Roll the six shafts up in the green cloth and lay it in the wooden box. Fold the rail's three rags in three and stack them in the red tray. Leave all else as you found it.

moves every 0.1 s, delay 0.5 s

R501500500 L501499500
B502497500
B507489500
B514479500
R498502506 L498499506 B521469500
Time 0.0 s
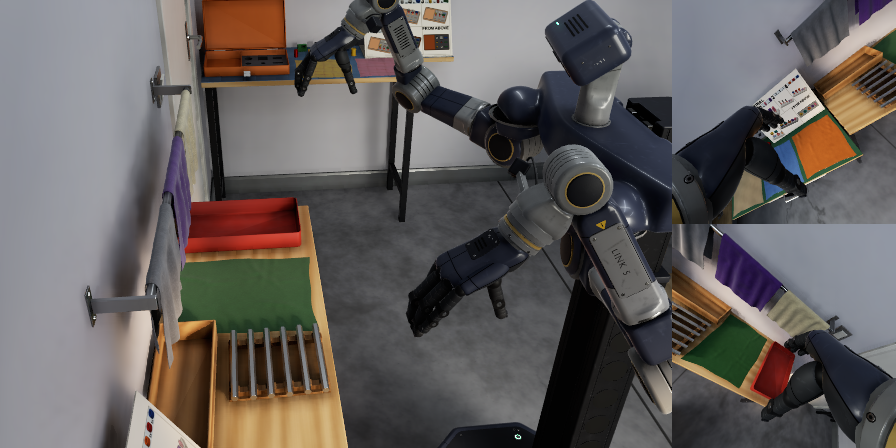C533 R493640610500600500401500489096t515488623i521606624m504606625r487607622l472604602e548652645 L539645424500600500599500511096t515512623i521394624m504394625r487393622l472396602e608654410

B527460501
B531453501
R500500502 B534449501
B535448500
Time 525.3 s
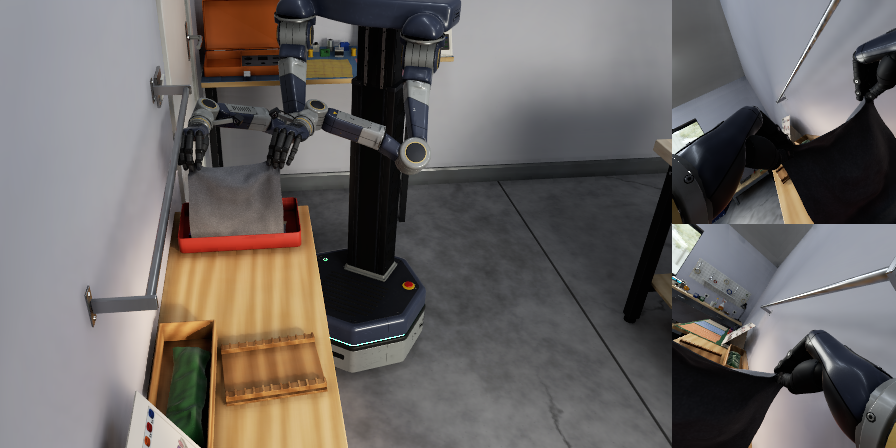C533 R410702634504564423492423436000t513540625i521549625m503548626r487547622l473549609e465719731 L458702640466564431517576562000t515460625i520448626m503453625r488453622l472450610e553715679

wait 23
R501497504499500500500 L500497504499500500500
R500493507 L500493507
R500489512498500500500e502499499 L500489512498500501500
R499486515496500500500 L500485515496500502500
R500483518496500501500 L499483518496500501500
R499481519496500501500 L499481519496500501500
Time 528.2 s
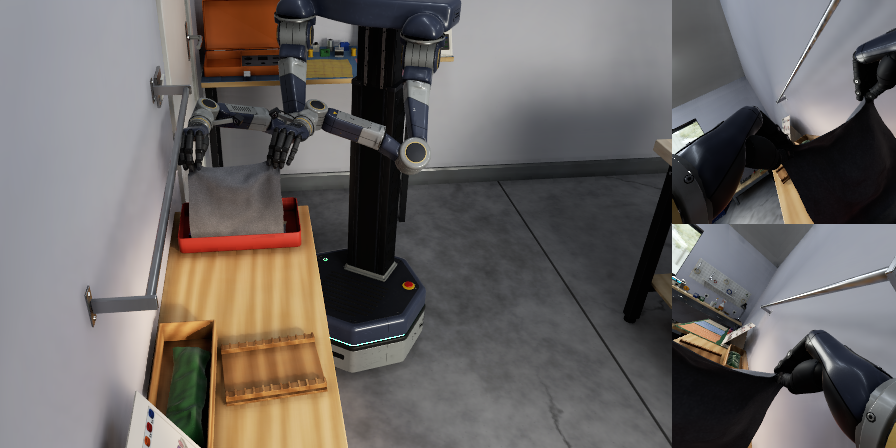C533 R410702634504564423492423436000t513540625i521549625m503548626r487547622l473549609e465720732 L458702640466564431517577562000t515460625i520448626m503453625r488453622l472450610e553715679

R499480519495500501500 L499481519496500501500
R499481518496499500500 L499481518496500501500e487493496
R499481517496499500500 L499480517496500502500e487492495
R499480516496500501500 L499480517496500501500
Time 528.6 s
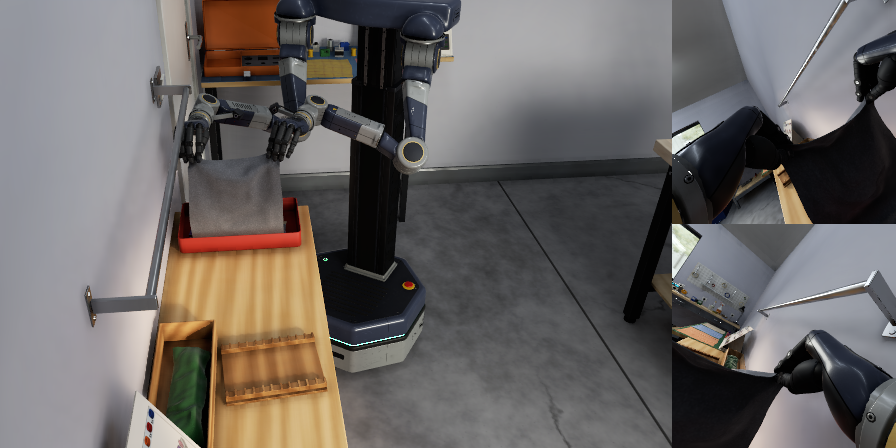C533 R409697639503560420492421440000t513540625i521549625m503548626r487547622l473549609e465720732 L457697645465560428516579559000t515460625i520448626m503453625r488453622l472450610e550715679

R499480516496500501500 L499479516496500501500
R500479517497500500500 L500479516496500501500
R500481516497500500500 L500482515497499501500
R500485513 L499486514498500501500
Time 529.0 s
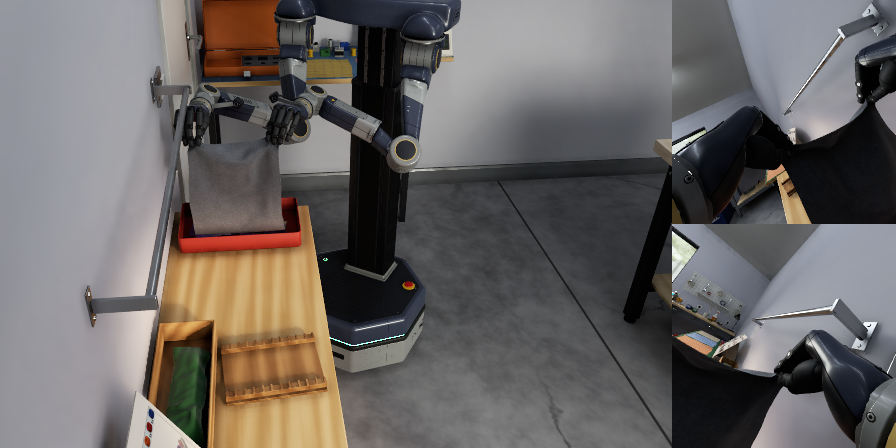C533 R409688647503555417493417445000t513540625i521549625m503548626r487547622l473549609e464721733 L456688653464555425515583554000t515460625i520448626m503453625r488453622l472450610e545712677

R499489512 L499490513
R500492511 L500492511
R500494511 L501494511
R500495510 L500495511
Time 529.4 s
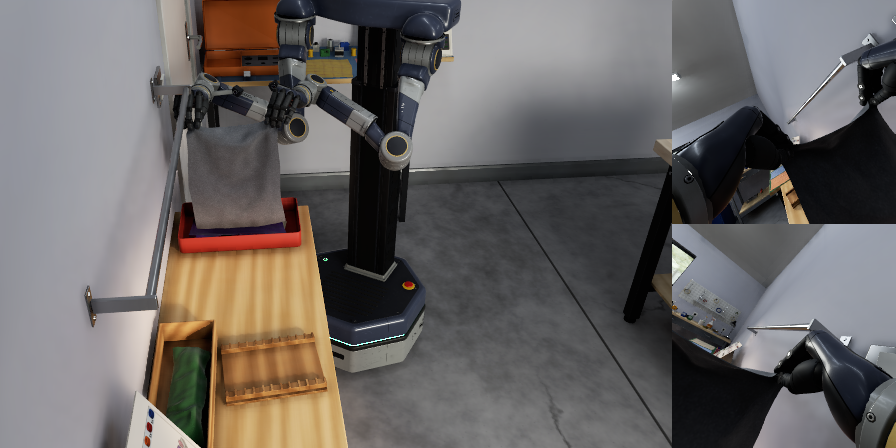C533 R408679653503551414493414449000t513540625i521548625m503548626r487547622l473549609e463721733 L455679659464551422514586549000t515460625i520448626m503453625r488453622l472450610e539709677

R500495509 L500495509
R500496509 L500496508
R500497507 L501497506e495495499
R501498505 L501498505
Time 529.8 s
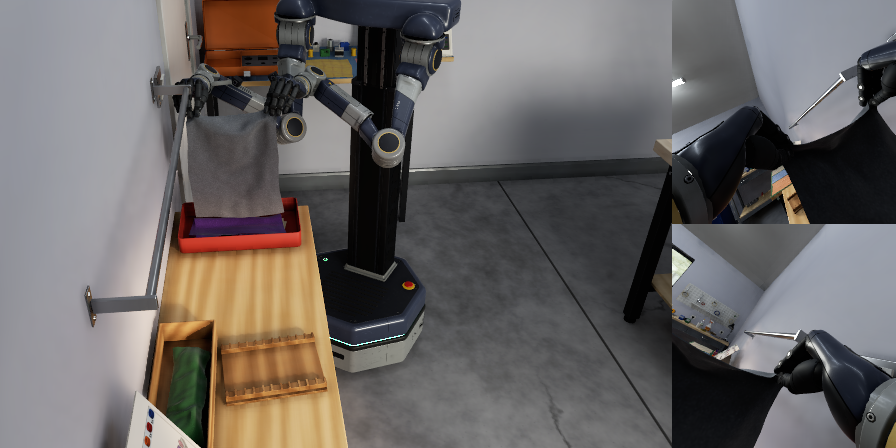C533 R407675658503550413493414450000t513540625i521548625m503548626r487547622l473549609e462720733 L455675664463549421513587548000t515460625i520448626m503453625r488453622l472450610e534708677

R501499504 L501499504
L501500503
R501501502 L501501502
R502502501 L501503501
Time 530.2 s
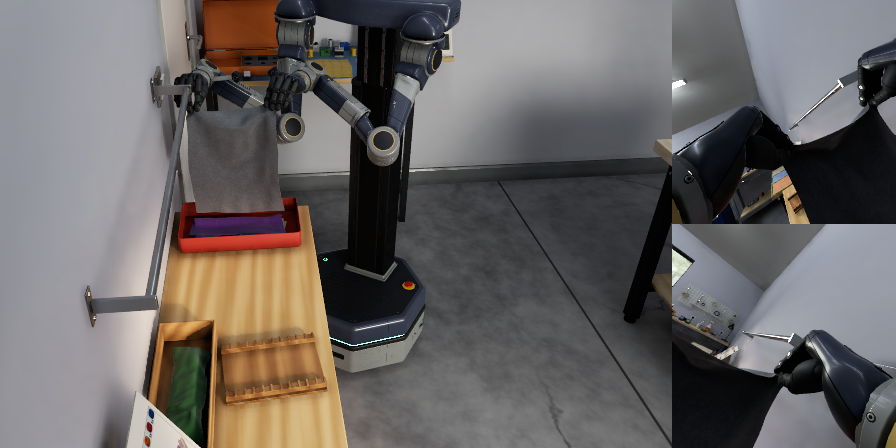C533 R407674662503550413493414450000t513540625i521548625m503548626r487547622l473549609e461720733 L454674668463549421514587548000t515460625i520448626m503453625r488453622l472450610e531707678

R502503501 L501504501
R501505501 L501506501
R501507501 L501508501
R501509500e505502503 L501508501
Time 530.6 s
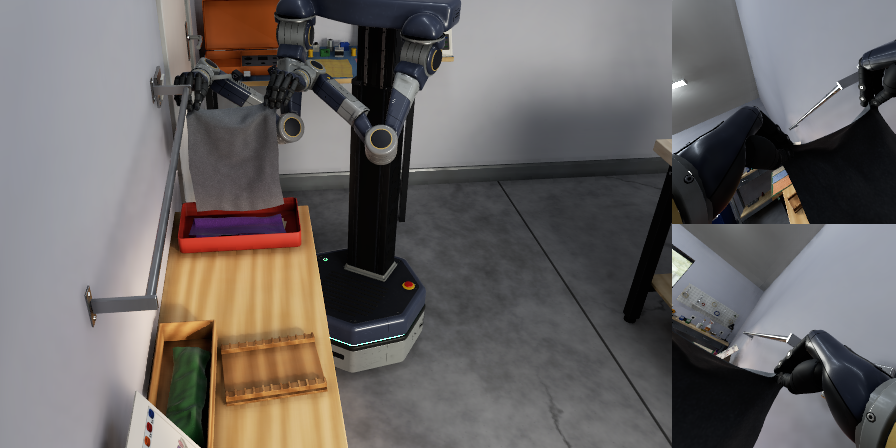C533 R406674663503550413493414450000t513540625i521548625m503548626r487547622l473549609e460721733 L454673669463549421513587548000t515460625i520448626m503453625r488453622l472450610e531707678

R501507500 L501507501
R501505501 L501505500
L501502500
hold
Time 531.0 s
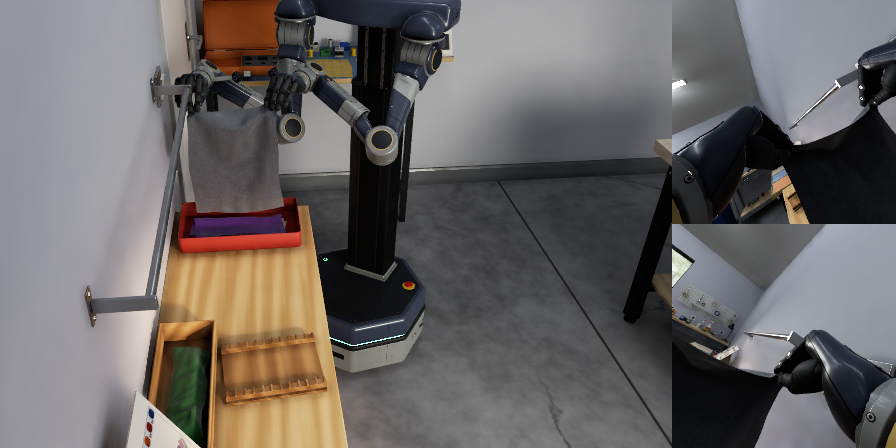C533 R406676663503550413493414450000t513540625i521548625m503548626r487547622l473549609e461722735 L454676669464549421514587548000t515460625i520448626m503453625r488453622l472450610e532708679

hold
hold
hold
hold
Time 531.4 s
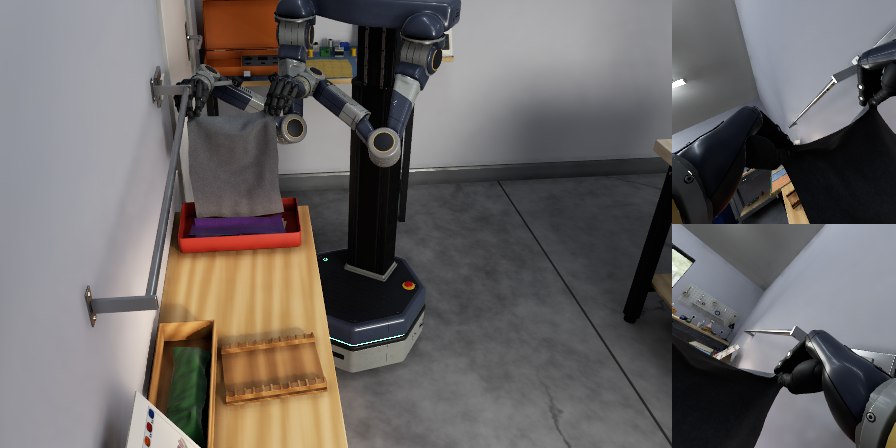C533 R406679663503550413493414450000t513540625i521548625m503548626r487547622l473549609e463722736 L454679669463549421514587548000t515460625i520448626m503453625r488453622l472450610e533709679

hold
hold
hold
hold
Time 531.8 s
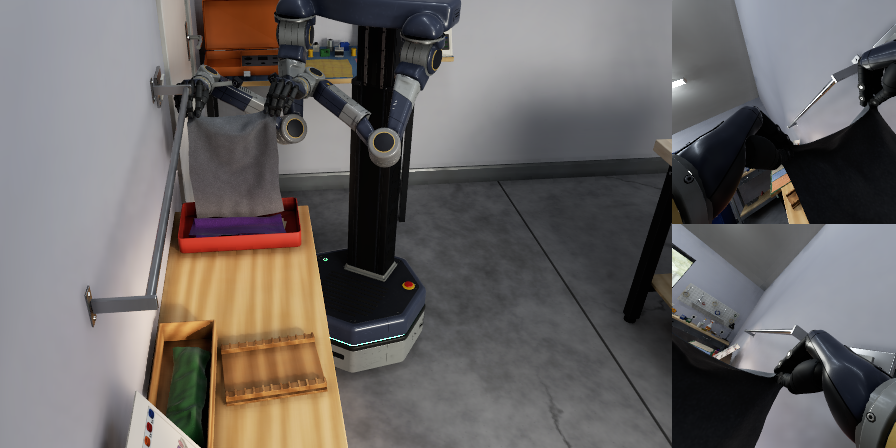C533 R406679663503550413493414450000t513540625i521548625m503548626r487547622l473549609e463722736 L454679669463549421514587548000t515460625i520448626m503453625r488453622l472450610e533709679

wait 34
R502501500 L501502501
R502502500 L501505500
R501503500 L502506500
R501504499 L502507499
R501504498 L501506498
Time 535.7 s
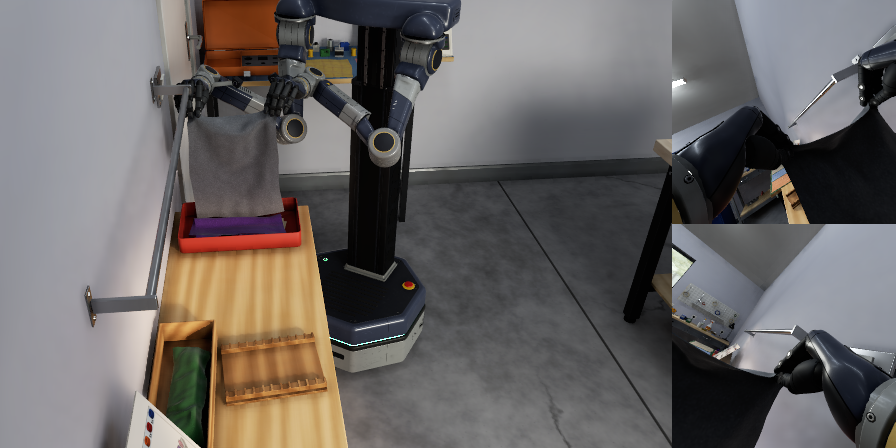C533 R406679663503550413493414450000t513540625i521548625m503548626r487547622l473549609e462722736 L454679669463549421514587548000t515460625i520448626m503453625r488453622l472450610e533709679

R502503496 L501504496
R502502494 L502502494
R502501492 L502502491501500500500
R502501490 L502502490
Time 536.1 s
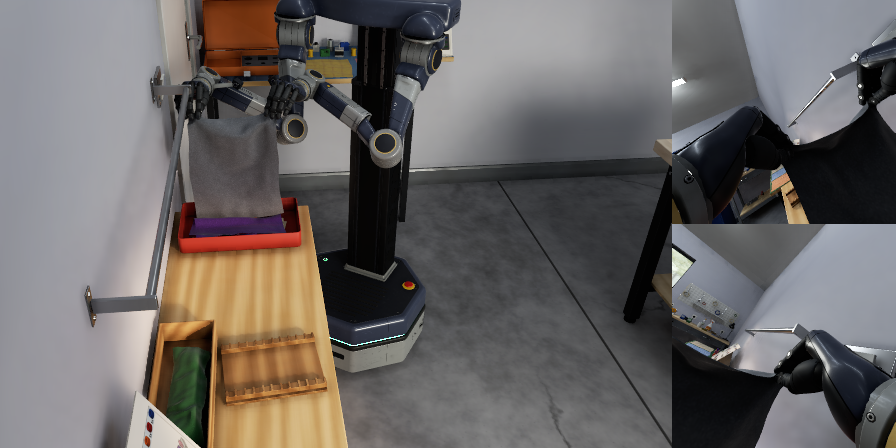C533 R407681663503550413493414450000t513540625i521548625m503548626r487547622l473549609e463723737 L454682669463549421513587548000t515460625i520448626m503453625r488453622l472450610e535711680

R503502489 L503502489
R502502488501500500500 L503502489
R502503489 L502503489501500500500
R502505489501500500500 L502505489502500499500e507499496
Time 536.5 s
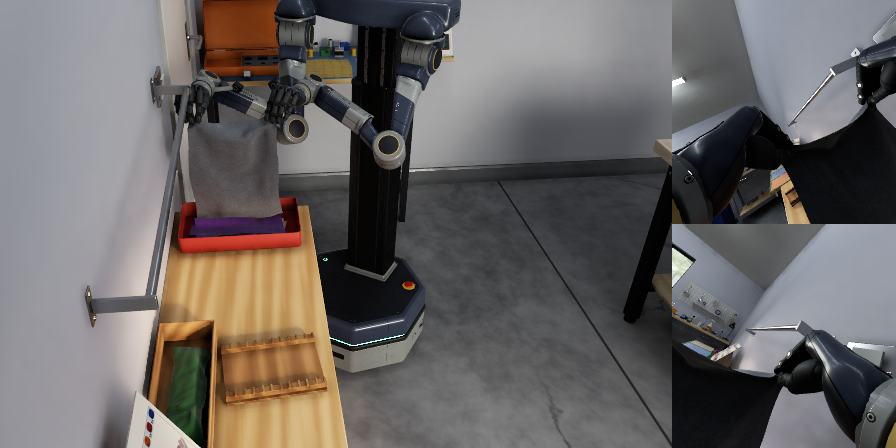C533 R407682660503550413493414450000t513540625i521548625m503548626r487547622l473549609e464723737 L454683666463550421514586549000t515460625i520448626m503453625r488453622l472450610e537711679

R502507488502500500500 L502507488
R502508487502500500500 L502509487502500500500
R503511486503500500500 L502511486503500499500
R503513486503501500500 L503512485503500499500
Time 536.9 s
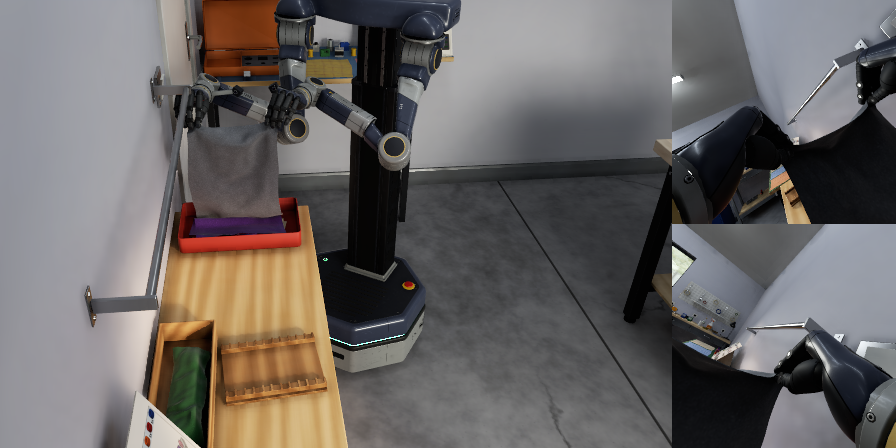C533 R408683655503551414493414449000t513540625i521548625m503548626r487547622l473549609e464722735 L455685661464551422514586549000t515460625i520448626m503453625r488453622l472450610e541712679

R502514485504501500500 L503514484504500499500
R502515485504500499500 L502515485504500499500
R502514485504500499500 L502515486504500499500
R502514486504500500500 L502514486504500499500
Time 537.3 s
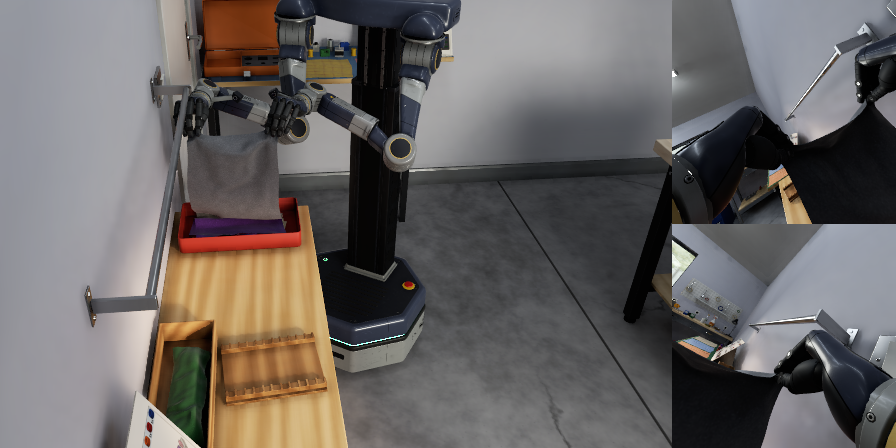C533 R408688649503554416493416446000t513540625i521548625m503548626r487547622l473549609e464722734 L456689655464554424515584552000t515460625i520448626m503453625r488453622l472450610e545713678

R503514488503500500500e502496494 L502513487503500499500e507500498
R502512490503500499500 L502512489503500499500
R502509491503500500500 L502510491
R501506494 L502506494502500500500
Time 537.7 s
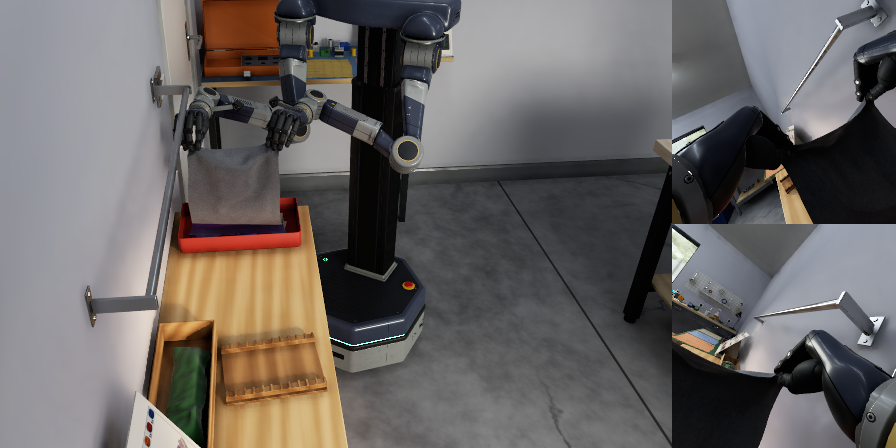C533 R409695642503559419492420441000t513540625i521549625m503548626r487547622l473549609e465721733 L457696648465559427516580557000t515460625i520448626m503453625r488453622l472450610e550715679

R501504497501500500500 L501504498
hold
hold
L501499500
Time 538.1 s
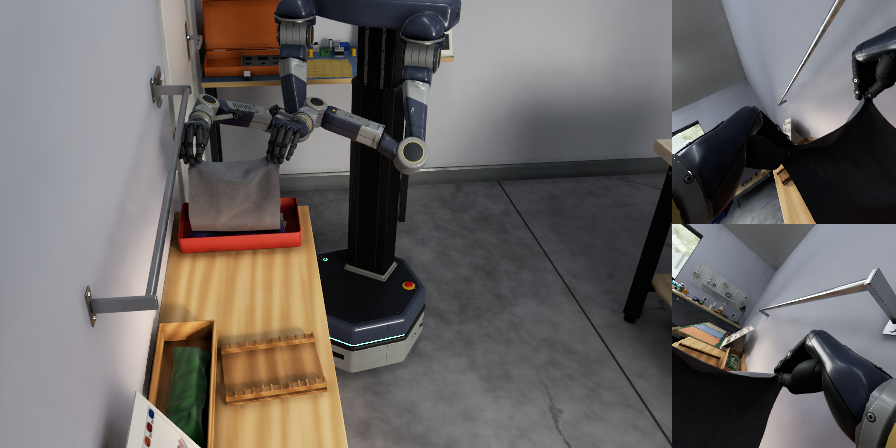C533 R410700637504563422492423437000t513540625i521549625m503548626r487547622l473549609e465720731 L457701642466563430517578561000t515460625i520448626m503453625r488453622l472450610e553715679

hold
hold
hold
hold
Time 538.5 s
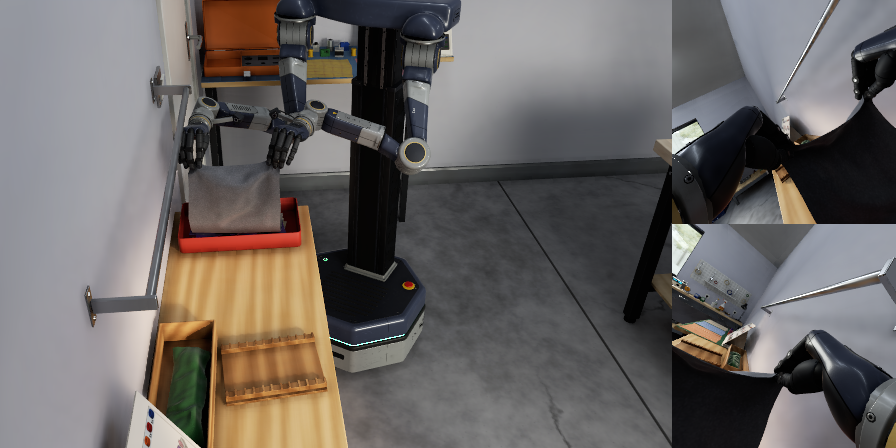C533 R410701636504564423492423436000t513540625i521549625m503548626r487547622l473549609e465719731 L457703642466563431517577562000t515460625i520448626m503453625r488453622l472450610e553715679

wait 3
R500501503 L500501503
R500503505501500500500 L500503505501500499500
R500506509502500499500 L500506509502500499500
R500508512502500499500 L499508512503500499500
R499510514503500500500 L499510514503500499500
R499512515504500500500 L499512515503500499500
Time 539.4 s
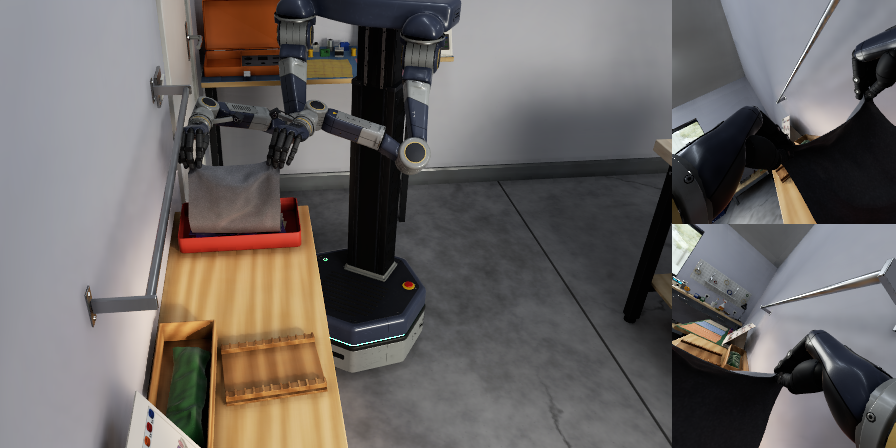C533 R410702636504564423492423436000t513540625i521549625m503548626r487547622l473549609e465720731 L457703642466563431517577562000t515460625i520448626m503453625r488453622l472450610e553715679

R499513516504500499500 L499514516504500499500
R499514516504500499500 L499514515504500499500
R499514515504500499500 L499513514504500499500e497502504
R499513514504500500500 L499513513504500499500e497501503
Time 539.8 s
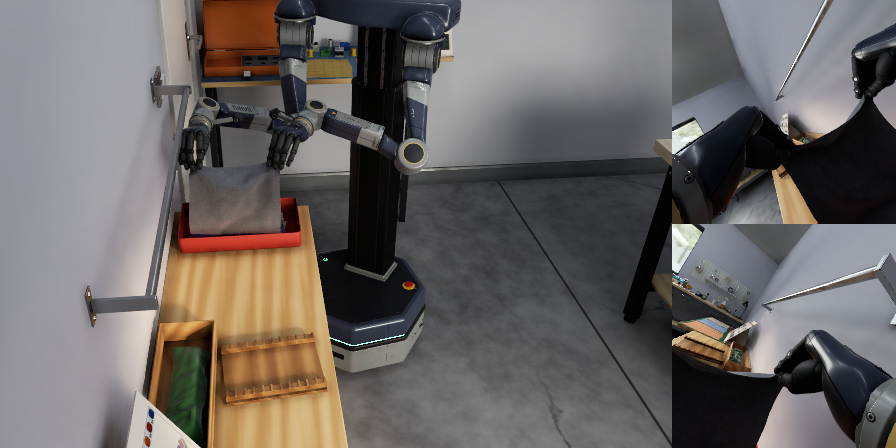C533 R409705640504566425491425434000t513540625i521549625m503548626r487547622l473549609e465722734 L457706645467566433518574564000t515460625i520448626m503453625r488453622l472450610e552717681

R499513513505500500500 L500514512504500498500
R500514512505500499500 L500514511505500498500
R500514511505500499500 L500515511505500499500
R499516511506500499500 L499515512505500499500
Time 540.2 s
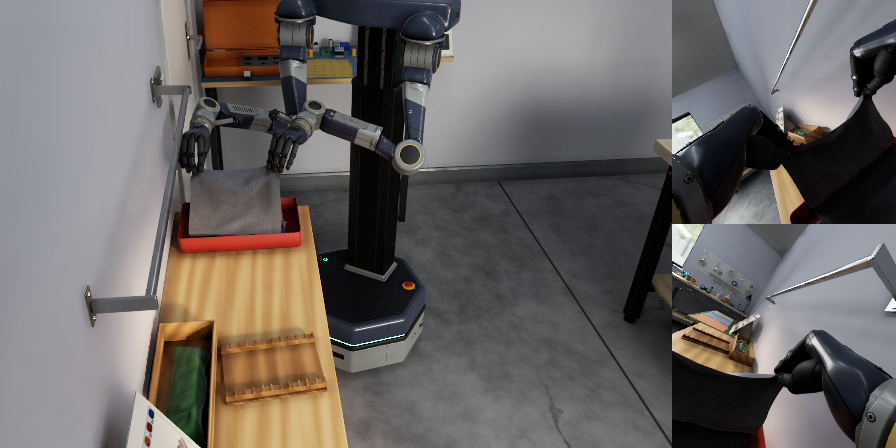C533 R409711646505570429491430430000t513540625i521549625m503548627r487547622l473549609e466724739 L456712652468570437519570568000t515460625i520448626m503453625r488453622l472450610e551719684

R500516511506500499500 L499516511506500498500
R500516511506500499500 L500516510506500498500
R500514510505500500500 L500514509505500498500
R500512508504500500500 L500512508504500499500
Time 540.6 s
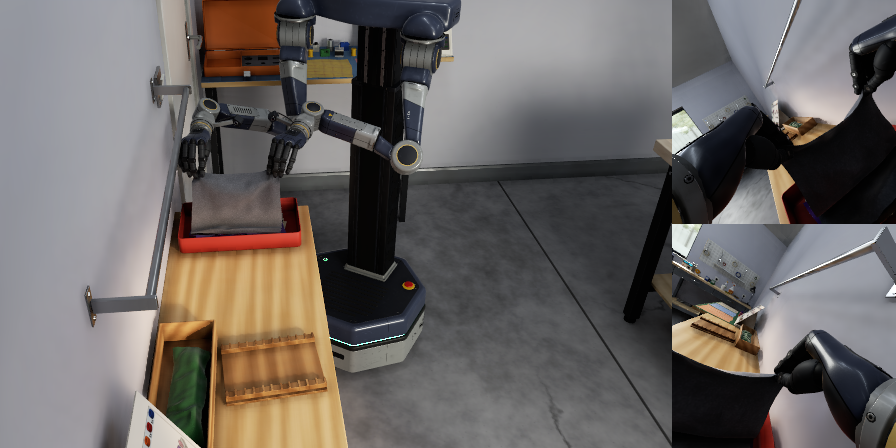C533 R408718652505575434490435425000t513540625i521549625m503548627r487547622l473549609e466726742 L456719657469575442520565573000t515460625i520448626m503453625r488453622l472450610e550721686

R500508506504500500500 L500508506503500499500
R500506504 L500505504502500499500
L501502502501500500500
R501500501 L501500501
